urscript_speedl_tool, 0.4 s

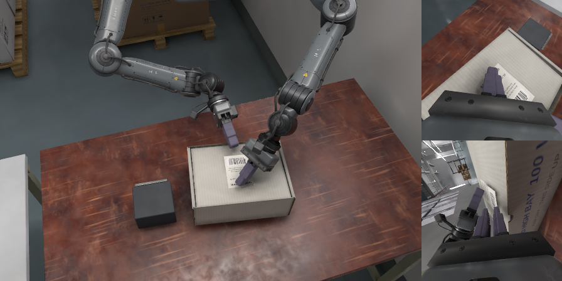R 66 956 688, 33 34 -88, -4 94 35, 12. L 85 964 556, -53 70 -47, -66 0 75, 0. Base. Camera 1102, 0 81 59, 100 0 0

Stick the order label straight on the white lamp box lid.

speedl(in_tool([0.013, 0.086, -0.113, 0.13, -0.46, -0.05]), a=5) # right
rq_move(221) # right
speedl(in_tool([0.000, 0.000, 0.000, 0.00, 0.00, 0.00]), a=5) # left
rq_move(255) # left
set_base([0.000, 0.000, 0.000])
